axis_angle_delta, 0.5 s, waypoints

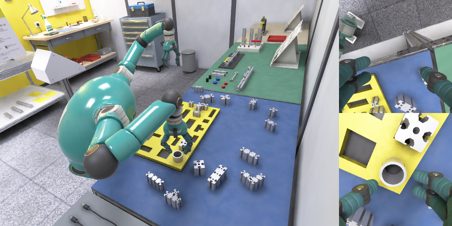R 356 -354 78, 1 0 -100, 99 -12 0, 46, tips 0 -32 146, 12 31 146, -12 30 146. L 421 286 210, -1 0 -100, 84 54 -1, 67, tips 0 43 145, 12 -41 147, -12 -41 147. Base. Camera 317 -961 655, 3 84 -55, 99 -11 -11

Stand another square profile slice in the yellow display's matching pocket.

right position: 6.9 -5.9 1.2; rotation: -0.38 0.87 0.30 0.1; gripper: 4.9; thumb: 0.0 -0.2 0.0; index: 0.0 0.1 0.0; middle: 0.0 0.2 0.0
left position: 0.0 0.0 0.0; rotation: 0.52 0.08 -0.85 0.3; gripper: 6.8; thumb: 0.0 0.1 0.0; index: 0.0 0.0 0.0; middle: 0.0 -0.1 0.0
base: 0.0 0.0 0.0
